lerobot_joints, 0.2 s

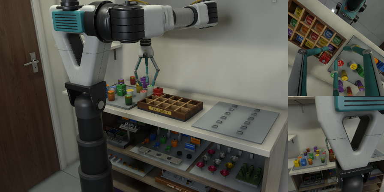R joints 90 20 -103 111 86 -78 0, 485 29 134, -1 0 -100, -3 100 0, 57, tips 0 -35 199, 30 17 199, -30 17 199. Torso joints 500. Base. Camera -699 -760 604, 77 53 -36, 55 -83 -4
{"j1.pos": 90.3, "j2.pos": 20.2, "j3.pos": -103.1, "j4.pos": 111.1, "j5.pos": 85.5, "j6.pos": -78.4, "j7.pos": -0.2, "grip.pos": 32, "thumb_x.pos": 0.0, "thumb_y.pos": -35.0, "thumb_z.pos": 199.3, "index_x.pos": 30.2, "index_y.pos": 17.2, "index_z.pos": 199.5, "middle_x.pos": -30.2, "middle_y.pos": 17.0, "middle_z.pos": 199.4, "t1.pos": 499.8, "forward.pos": 0.0, "left.pos": 0.0, "turn_left.pos": 0.0}

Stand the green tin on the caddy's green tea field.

{"j1.pos": 90.3, "j2.pos": 20.6, "j3.pos": -103.2, "j4.pos": 111.3, "j5.pos": 85.5, "j6.pos": -78.3, "j7.pos": -0.3, "grip.pos": 33, "thumb_x.pos": 0.0, "thumb_y.pos": -34.8, "thumb_z.pos": 199.4, "index_x.pos": 30.4, "index_y.pos": 17.3, "index_z.pos": 199.5, "middle_x.pos": -29.6, "middle_y.pos": 16.6, "middle_z.pos": 199.4, "t1.pos": 499.8, "forward.pos": 13.7, "left.pos": 53.9, "turn_left.pos": 0.0}
